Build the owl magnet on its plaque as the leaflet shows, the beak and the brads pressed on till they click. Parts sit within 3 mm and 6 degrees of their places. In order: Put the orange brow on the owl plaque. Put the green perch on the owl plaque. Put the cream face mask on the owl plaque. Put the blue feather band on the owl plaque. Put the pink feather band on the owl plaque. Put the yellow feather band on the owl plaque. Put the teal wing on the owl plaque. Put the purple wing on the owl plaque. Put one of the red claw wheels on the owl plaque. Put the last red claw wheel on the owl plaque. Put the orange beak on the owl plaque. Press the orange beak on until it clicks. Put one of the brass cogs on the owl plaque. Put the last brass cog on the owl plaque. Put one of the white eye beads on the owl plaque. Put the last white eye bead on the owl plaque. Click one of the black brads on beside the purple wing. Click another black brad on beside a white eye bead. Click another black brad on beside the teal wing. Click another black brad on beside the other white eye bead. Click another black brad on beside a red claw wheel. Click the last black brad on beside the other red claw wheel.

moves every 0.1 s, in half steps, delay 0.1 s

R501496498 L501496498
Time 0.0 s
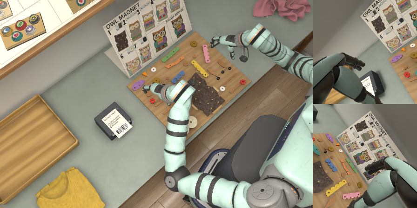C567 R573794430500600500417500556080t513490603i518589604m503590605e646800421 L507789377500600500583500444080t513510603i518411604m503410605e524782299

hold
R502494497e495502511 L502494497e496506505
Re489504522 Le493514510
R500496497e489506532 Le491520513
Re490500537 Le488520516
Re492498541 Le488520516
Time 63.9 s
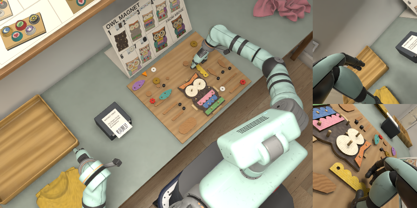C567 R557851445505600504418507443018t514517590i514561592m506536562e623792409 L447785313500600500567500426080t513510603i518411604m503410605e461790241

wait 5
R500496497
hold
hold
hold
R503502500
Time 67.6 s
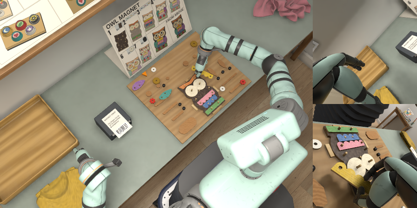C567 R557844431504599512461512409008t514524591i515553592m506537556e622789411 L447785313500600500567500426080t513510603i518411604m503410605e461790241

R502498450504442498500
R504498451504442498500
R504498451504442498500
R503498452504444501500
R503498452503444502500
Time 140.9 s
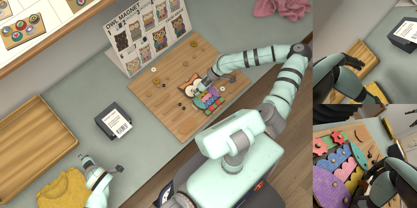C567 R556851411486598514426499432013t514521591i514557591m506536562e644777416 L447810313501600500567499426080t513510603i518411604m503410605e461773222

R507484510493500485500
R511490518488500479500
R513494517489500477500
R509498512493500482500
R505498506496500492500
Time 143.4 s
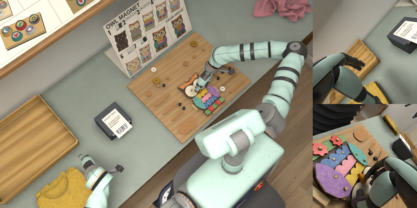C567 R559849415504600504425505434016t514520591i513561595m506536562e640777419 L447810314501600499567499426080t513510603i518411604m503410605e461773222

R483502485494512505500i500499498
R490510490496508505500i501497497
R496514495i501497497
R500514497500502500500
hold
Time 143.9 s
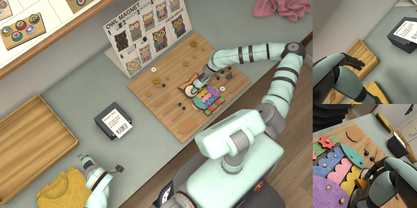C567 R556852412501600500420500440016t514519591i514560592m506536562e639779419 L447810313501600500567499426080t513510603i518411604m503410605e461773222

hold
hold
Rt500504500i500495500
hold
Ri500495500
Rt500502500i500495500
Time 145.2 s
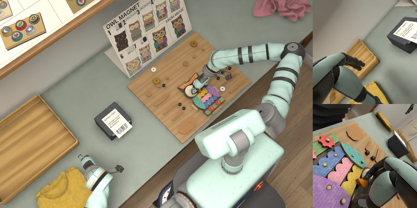C567 R556852412501600500420500440007t514524590i515552592m506536562e639780419 L447810313501600500567499426080t513510603i518411604m503410605e461773222

R502494501t501503499
R502492501m500500497
Rt501504498i501495498e493492502
Rt500504498m500500497
hold
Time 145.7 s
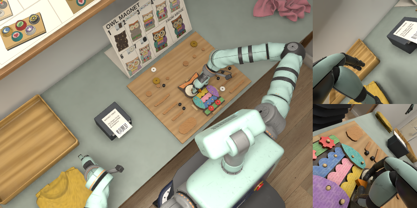C567 R556852412501600500420500440006t515525590i515551592m506536557e639779419 L447810313501600500567499426080t513510603i518411604m503410605e461773222

Rm500501498
R501498498
R501500498
R501502498t500502499i500498499
Rt500500501i500500501m500499501
Rt500499500i500501500
Rt500498500i500502500
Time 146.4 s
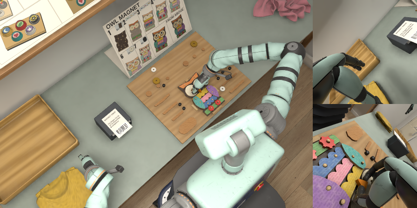C567 R556852412501600500420500440006t515525590i515551592m506537555e638779419 L447810313501600500567499426080t513510603i518411604m503410605e461773222

Rt500497500i500503499
Rt500496501i500504500
Rt499497500i499506500m500500502
Rt499499500m500500504
Rm500500505
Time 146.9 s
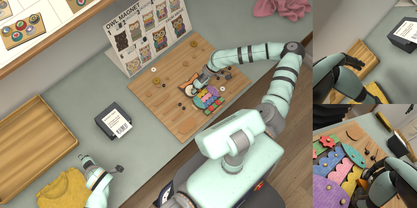C567 R555852412501600500420500440013t515521591i515556592m506536556e638779419 L447810313501600500567499426080t513510603i518411604m503410605e461773222

Rm500500504
hold
Rm500500502
hold
Ri500499500
R503492500
R503484500
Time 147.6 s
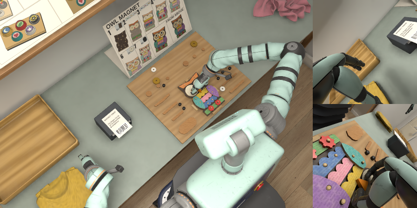C567 R556852412501600500420500440014t514521591i514558592m506536562e639779419 L447810313501600500567499426080t513510603i518411604m503410605e461773222

R494474501t499495500i499506499
R480466503501502498500t498491500i498511499
R458466509501504498500t498491500
R431478516502504497500t499494500
R412488522504506495500
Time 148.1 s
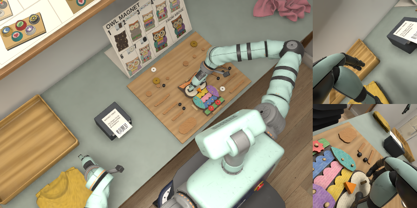C567 R549845414502600500419502442027t512512591i513568591m506536562e631779422 L447810313501600500567499426080t513510603i518411604m503410605e461773222

R405494525505508496500
R405496525505508496500
R403496523505506496500
R407498521505506496500
R415502522505508496500
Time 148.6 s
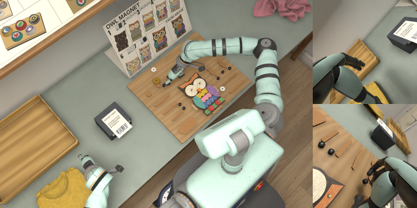C567 R522844421507600503416508447029t512510591i513569591m506536562e606785427 L447810313501600499567499426080t513510603i518411604m503410605e461773222

R429510520505506496500e418508494
R448520514504504498500
R470522508
R488520503
R497512500
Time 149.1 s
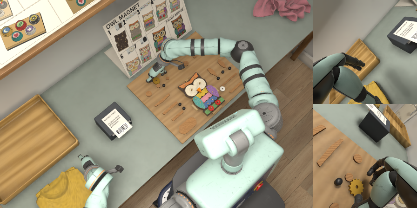C567 R507849425511599504414512450029t512510591i513569591m506536562e592788425 L447810313501600500567499426080t513510603i518411604m503410605e461773221

hold
R503500500
hold
hold
R503500500502500501500
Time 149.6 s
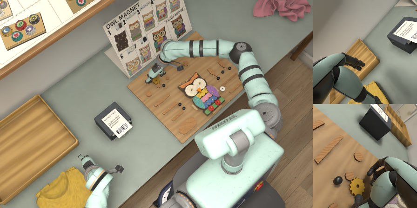C567 R506851425510599505414511450029t512510591i513569591m506536562e591789425 L447810313501600500567499426080t513510603i518411604m503410605e461773221

R504506501
R504514501
R503518500
R501516498
R501512498
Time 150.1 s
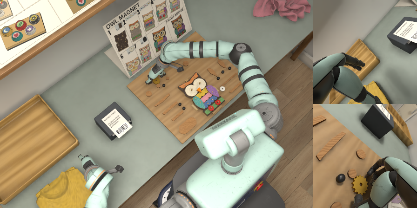C567 R507854426510599506414511450029t512510591i513569591m506536562e591791425 L447810313501600500567499426080t513510603i518411604m503410605e461773221

hold
R504502501i500500501
Rt501503499i500498501
Rt501506499i500496501
Rt501505500i500495501
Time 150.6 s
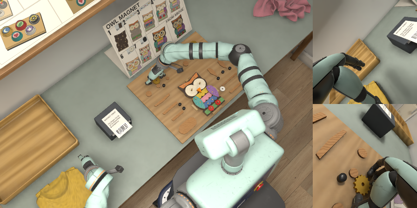C567 R506855425509599505414511450027t513512590i513568590m506536562e591792424 L447810313501600500567499426080t513510603i518411604m503410605e461773221

R504502501
Rt500502500i500495501
hold
Rt500497500i501495501
hold
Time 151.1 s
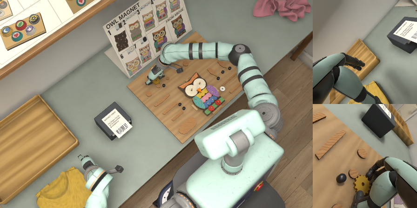C567 R506855425509599505414511450021t513516590i514563591m506536562e591792424 L447810313501600500567499426080t513510603i518411604m503410605e461773221

Ri501495500
Ri501495500
hold
Rt500502500i500499500
Rt500504500i500498500m500500498
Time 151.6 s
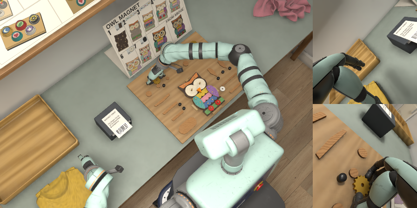C567 R506856425510599505414511451021t513513591i515558591m506536562e591792424 L447810313501600500567499426080t513510603i518411604m503410605e461773221

Rm500500497
Rt500504499
R503494500i500497500m500500497
R503488500m500500497
R503480500
R507472498
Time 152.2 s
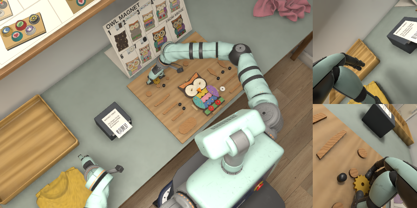C567 R507855426510599506414511450018t513517591i514559592m506536558e591792425 L447810313501600500567499426080t513510603i518411604m503410605e461773222

R520462493t500501499i501496498m500501498
R537456487
R561462478501498498500
R583472471501496498500
R594484470e583472501
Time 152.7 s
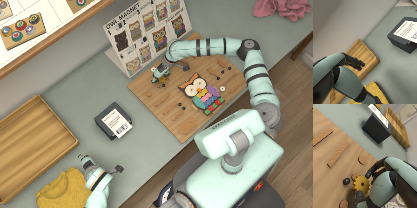C567 R515846423510599507414512450019t514516591i514559591m506537555e600785427 L447810313501600500567499426080t513510603i518411604m503410605e461773221

R598494468498496499500e581474495
R592498469
R584498470498496499500
R571500475
R553500482500498497500
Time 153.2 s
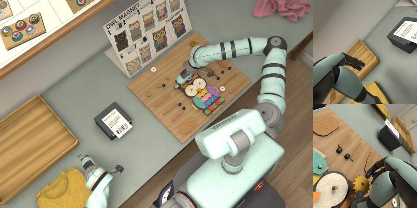C567 R539844414509599508416512447019t514516591i514559591m506537555e624778425 L447810313501600500567499426080t513510603i518411604m503410605e461772221

R533504489
R516508495
R507504498498498499500
hold
hold
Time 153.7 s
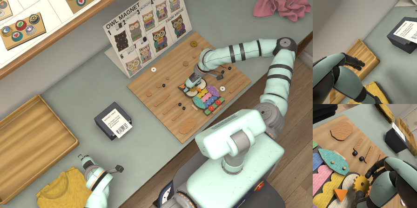C567 R547846412510599508417513446019t514516591i514559591m506537555e630777423 L447810313501600500567499426080t513510603i518411604m503410605e461772222

R503500500497504498500
R502504501492508497500
R499504502491508496500
R499504502494508495500
R500506500497504498500
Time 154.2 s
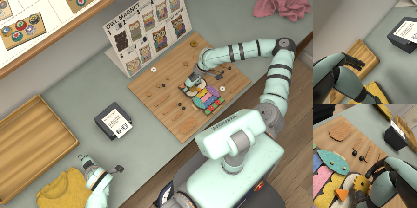C567 R547847412513599502415513449019t514516591i514559591m506537555e629778423 L447810313501600500567499426080t513510603i518411604m503410605e461772222

R501506498
hold
R503498500
hold
hold
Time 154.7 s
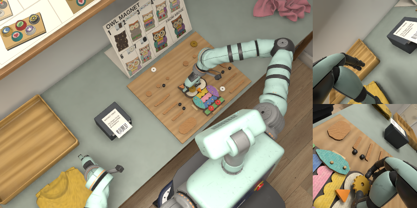C567 R547848412514599500414513451019t514516591i514559591m506537555e629778423 L447810313501600500567499426080t513510603i518411604m503410605e461772221

R501504498
R501510498
R501510498
R501510498i500497499
Rt500501500i500499500
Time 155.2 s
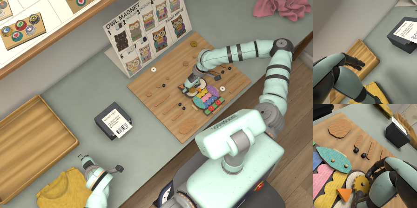C567 R547851412514599500414513451019t514516591i514559591m506537555e628780423 L447810313501600500567499426080t513510603i518411604m503410605e461772222

Rt500499500i500501500
Rt500498500
Rt500497500i500502500
Rt500497500i500505500m500500501
Ri499506500m500499504
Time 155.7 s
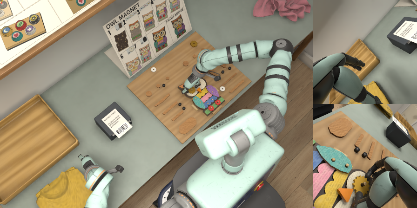C567 R547851412514599500414513451022t513514591i514561591m506537555e628780423 L447810313501600500567499426080t513510603i518411604m503410605e461772222

Rm500500505
Rm500500505
hold
hold
hold
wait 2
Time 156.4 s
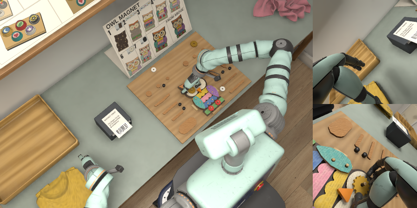C567 R547851412514599500414513451026t514513591i513566591m506537562e628780423 L447810313501600500567499426080t513510603i518411604m503410605e461772222

R503496500
R503488500
R502478501500502500500t499498500i499502500
R502470514
R504466535500504500500
R507474562502506501500
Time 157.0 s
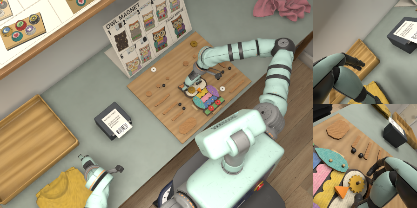C567 R547847415514599500413513452029t513511591i513568591m506537562e629778423 L447810313501600500567499426080t513510603i518411604m503410605e461772222

R509488586503508502500
R511496597503510502500
R512496603503510502500
R512496603503510502500
R510498601504510501500e471508509
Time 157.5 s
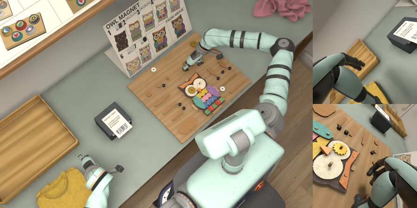C567 R550844440513599500409512459029t513511591i513568591m506537562e629778423 L447810313501600500567499426080t513510603i518411604m503410605e461772222

R511498600504510501500
R511496600506510502500
R511500597506510502500
R509506586504510501500
R508514568504508501500
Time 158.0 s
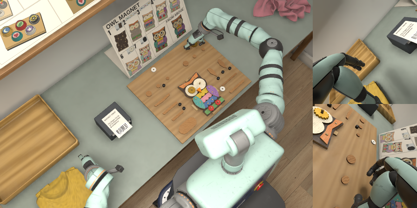C567 R552845468511599501406511468029t513511591i513568591m506537562e619783426 L447810313501600500567499426080t513510603i518411604m503410605e461773221

R505524548
R502524524504502498500
R501516508
R502506501503502500500
R502500497e498512499
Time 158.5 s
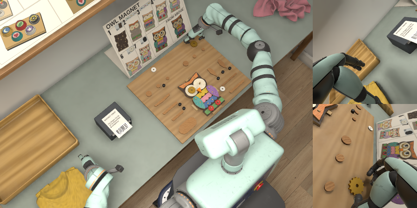C567 R553850477511599503405511471029t513511591i513568591m506537562e609789426 L447810313501600500567499426080t513510603i518411604m503410605e461773221

R502498497
hold
hold
R500502497
R500508497
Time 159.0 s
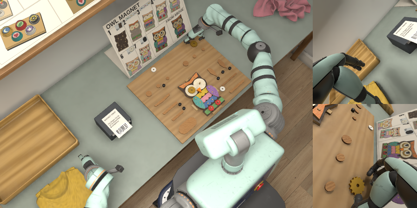C567 R553851477511599503405512472029t513511591i513568591m506537562e610790426 L447810313501600500567499426080t513510603i518411604m503410605e461772221

R501514498500498500500
R501518498
R501516498
R501510498
R502506497
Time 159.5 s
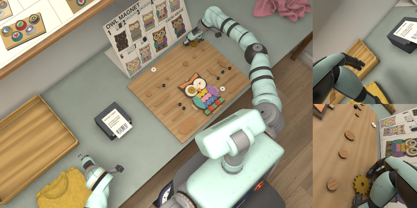C567 R553855477511599503405511471029t513511591i513568591m506537562e608793426 L447810313501600500567499426080t513510603i518411604m503410605e461772221

Ri500501501
hold
Rt501506499i500496501
hold
hold
Rt500501500i500496501
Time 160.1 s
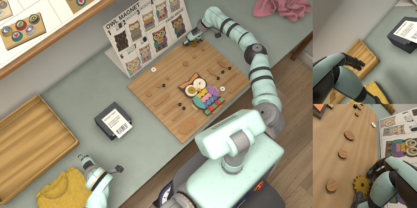C567 R552856477510599503405511471023t513515590i513566590m506537562e607793426 L447810313501600500567499426080t513510603i518411604m503410605e461772221

Rt499497500i500496501
Ri501496501
Rt500497500i501496501
Ri500496501
Ri500496501
Rt500499500i500496501
Ri501496501
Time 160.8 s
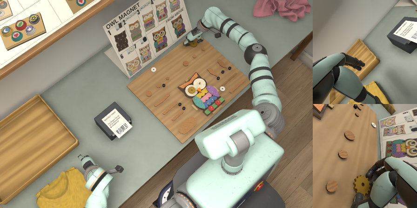C567 R552856477511599503405511471024t513512590i514561591m506537562e607793426 L447810313501600500567499426080t513510603i518411604m503410605e461772221

Ri501496501
Ri501496501
Ri500496500
Ri500496500
Ri500496500
Ri500496501
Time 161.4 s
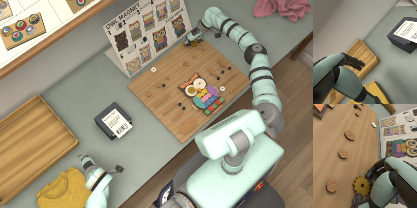C567 R552856477511599503405511471022t513512590i514557591m506537562e607793426 L447810313501600500567499426080t513510603i518411604m503410605e461772221

Ri501496501
Ri501496500
Ri501495500
Ri500495500
Rt500502500i500499499
R507502500t500503500i500498499m500500498
Rm500500497
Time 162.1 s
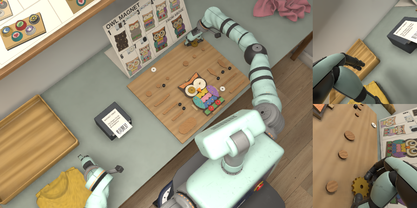C567 R552856477511599503405511471021t513512590i515554592m506537562e607793426 L447810313501600500567499426080t513510603i518411604m503410605e461772221

R504498501
R503492500m500500497
R504484498
R502476497
R502466487502502501500m500500498
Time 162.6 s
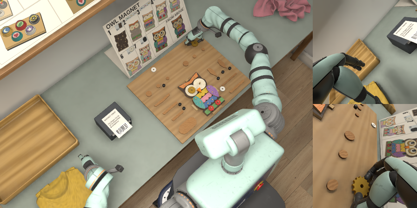C567 R553854477511599503405512471020t513513591i514556592m506537558e608792426 L447810314501600499567499426080t513510603i518411604m503410605e461772222

R504456468
R506458445500504500500
R508468419498508499500
R508480402497510500500e573458484
R510490395497510500500e563458482
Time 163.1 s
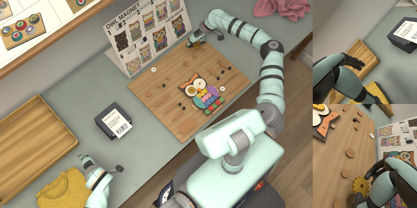C567 R554845466512599504404513475020t513513591i514556592m506537556e623784424 L447810313501600500567499426080t513510603i518411604m503410605e461772221

R510496395497510500500
R508498394497508500500
R508498397497508500500
R508498404497508500500
R507498416497508500500
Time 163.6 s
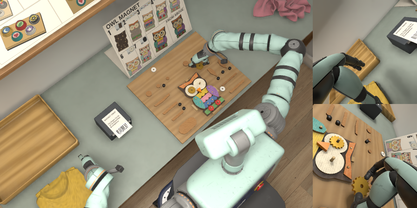C567 R556844437512599503402512484020t513513591i514556592m506537556e638774419 L447810313501600499567499426080t513510603i518411604m503410605e461772222

R506498430498506499500
R505500452498504499500
R502506474
R501508488
hold
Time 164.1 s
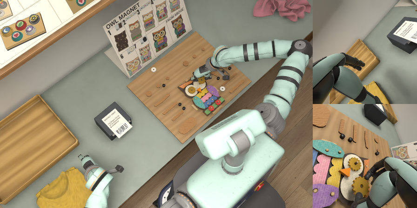C567 R557845421513599502401513489020t513513591i514556592m506537556e642772417 L447810313501600500567499426080t513510603i518411604m503410605e461772222

hold
hold
R498498499497502500500
R496502499493504500500
R496504499492504501500
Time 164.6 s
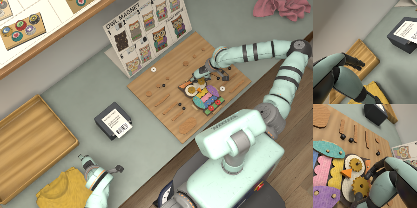C567 R557846421513599499401513489020t513513591i514556592m506537556e641772417 L447810313501600500567499426080t513510603i518411604m503410605e461772222

R497502500494502501500
R500504500
R501506498498500499500
hold
Rt499501499
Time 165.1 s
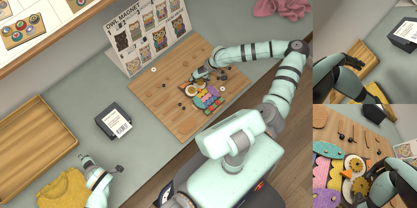C567 R556848421513599495401512490020t513513591i514556592m506537556e640774418 L447810313501600500567499426080t513510603i518411604m503410605e461772222

hold
hold
R501504498
R501510498
R503512500
